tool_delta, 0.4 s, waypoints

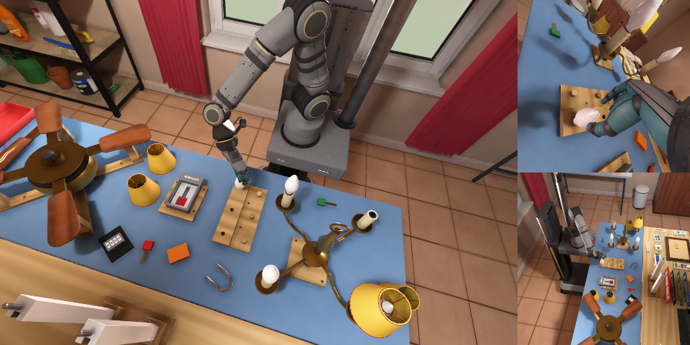R -22 648 411, 0 100 0, 51 0 -86, 28, tips 13 12 104, 13 67 105, 6 37 62. Base. Camera 1511, 5 83 55, 100 -6 0

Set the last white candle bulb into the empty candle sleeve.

R503500519500500499499t500500500i500500500m500500500 B500500500
